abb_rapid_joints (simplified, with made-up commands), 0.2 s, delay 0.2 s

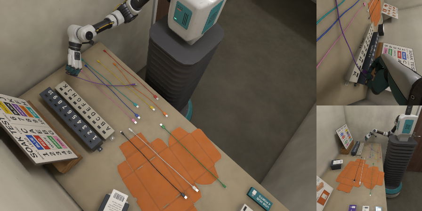R joints 7 31 99 56 -58 -88, 528 -336 942, 63 -21 -74, 28 96 -3, 0, tips 18 38 106, 19 52 108, 6 44 65, -10 43 58, -22 41 53. Torso joints 458. Base. Camera 755 381 2041, -36 -20 -91, -68 73 11
MoveAbsJ [7.2,30.7,99.3,55.8,-58.3,-87.7], v10, fine, tool0;
g_MoveTo 0.0;
Set_thumb [17.5,38.1,106.0];
Set_index [19.1,51.7,107.9];
Set_middle [6.4,44.3,64.8];
Set_ring [-10.1,42.6,57.7];
Set_little [-21.9,40.7,52.7];
Set_torso [458.1];
Set_base [0.0,0.0,0.0];

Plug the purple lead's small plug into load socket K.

MoveAbsJ [10.8,30.2,93.3,62.1,-56.5,-111.9], v150, fine, tool0;
Set_thumb [17.6,41.9,104.2];
Set_index [19.5,47.7,105.0];
Set_middle [6.3,44.3,65.5];
Set_ring [-10.2,42.8,57.5];
Set_little [-21.2,40.9,53.3];
